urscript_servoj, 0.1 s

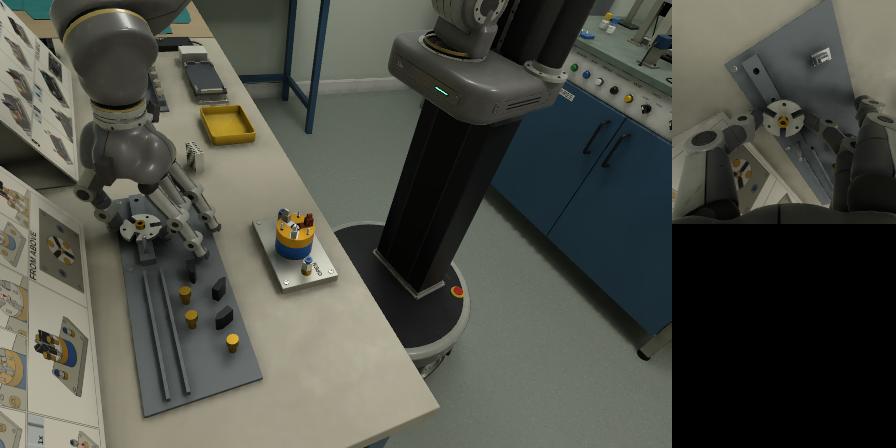R joints 11 61 33 68 -54 71 -135, 747 81 880, 1 -1 -100, -76 64 -1, 53, tips 0 -40 176, 30 100 175, 0 37 178, -30 100 175. Torso joints 774. Base. Camera 841 601 1357, -51 -55 -66, -81 56 16
servoj([0.1969, 1.0585, 0.5842, 1.1882, -0.9370, 1.2395, -2.3481])
rq_move(166)
set_thumb([0.000, -0.040, 0.176])
set_index([0.030, 0.100, 0.175])
set_middle([0.000, 0.037, 0.178])
set_ring([-0.030, 0.100, 0.175])
set_torso([0.774])
set_base([0.000, 0.000, 0.0000])

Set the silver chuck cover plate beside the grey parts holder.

rq_move(162)
set_thumb([0.000, -0.042, 0.176])
set_index([0.030, 0.099, 0.175])
set_middle([0.000, 0.039, 0.178])
set_base([0.000, 0.000, -0.0002])
